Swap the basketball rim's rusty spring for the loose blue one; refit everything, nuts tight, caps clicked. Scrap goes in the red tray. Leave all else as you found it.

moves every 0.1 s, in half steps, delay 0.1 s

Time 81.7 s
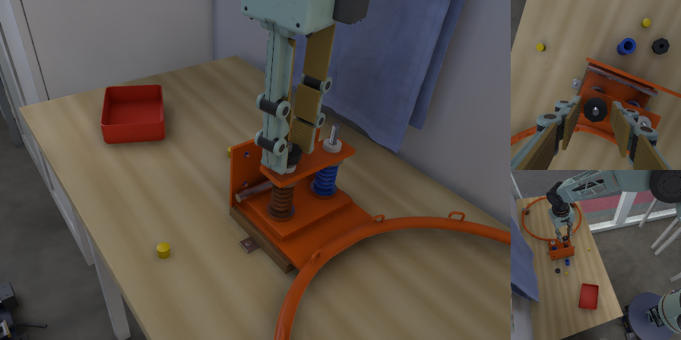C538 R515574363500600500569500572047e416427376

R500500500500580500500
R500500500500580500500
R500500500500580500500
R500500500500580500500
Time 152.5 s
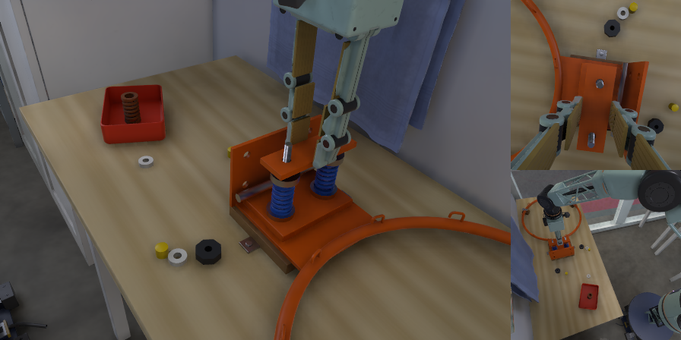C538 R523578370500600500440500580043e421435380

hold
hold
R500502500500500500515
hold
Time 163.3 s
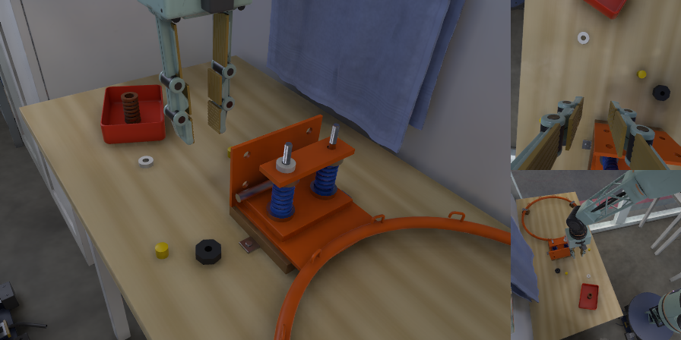C538 R482581384501600499580499560041e402409387

R425560549
R425560547
R429560545
R437556539
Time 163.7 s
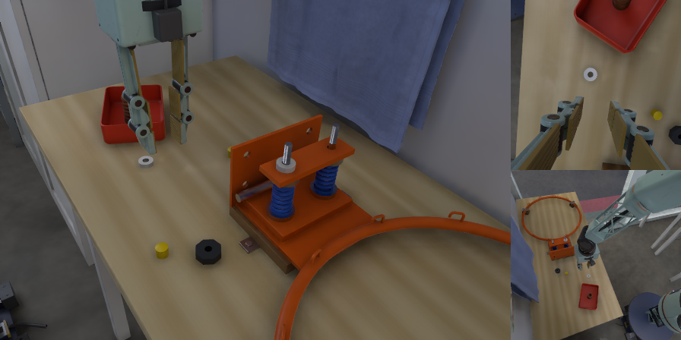C538 R466595395501600499580499560041e403409394

R455544529
R473530518
R488514507
hold
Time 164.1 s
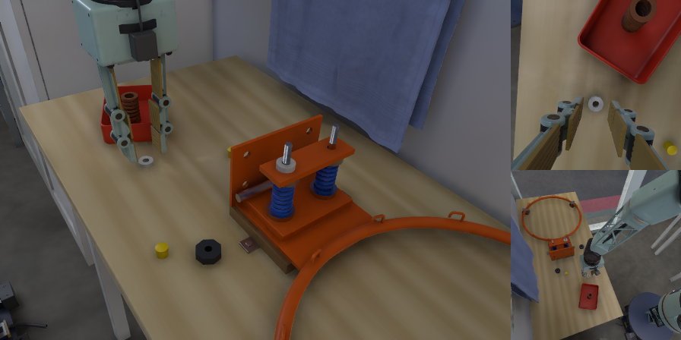C538 R458603401501600500580500560041e405412398

hold
hold
R500520500
R501536502
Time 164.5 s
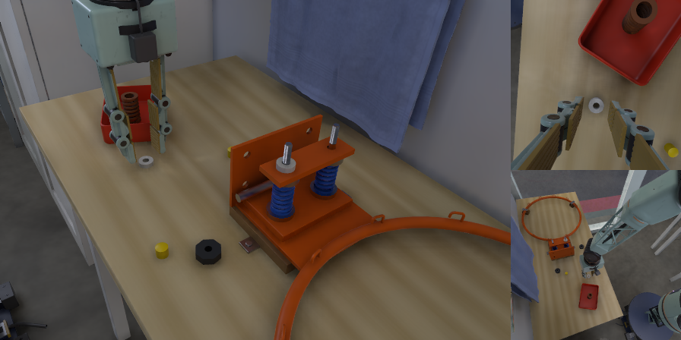C538 R458603401500600500580500560041e405413398

R501530502
R500508500
hold
hold
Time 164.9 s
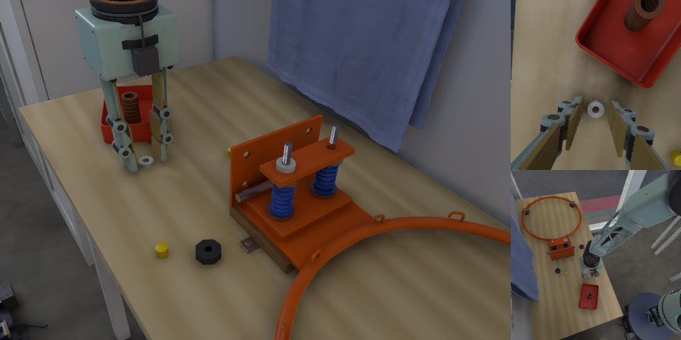C538 R458608401500600500580500560041e409416399

R498500501500500500478
hold
R500500500
hold
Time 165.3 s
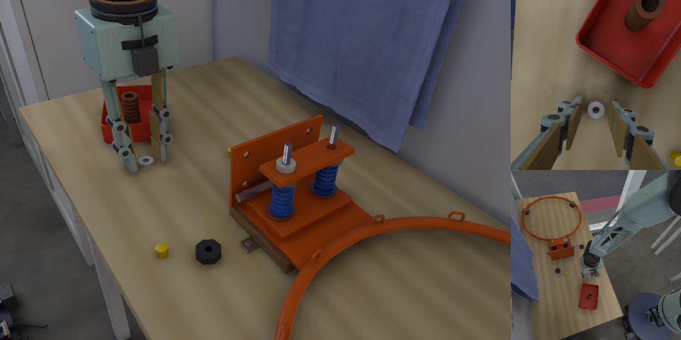C538 R457608401500600500580500560036e408416398

hold
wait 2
R500500500500500500493
R500500500500500500504
hold
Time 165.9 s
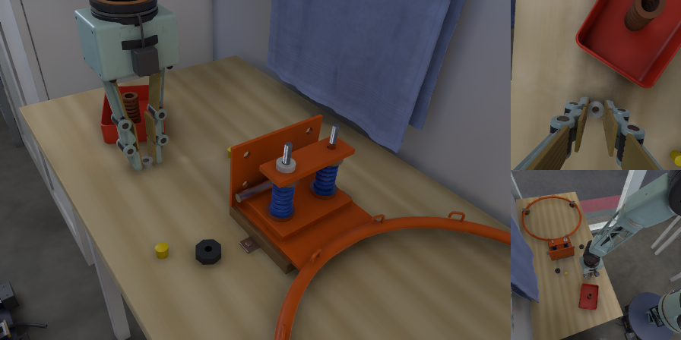C538 R458608401500600500580500560023e408416398

hold
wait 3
R510476497
R521450492
R545430485
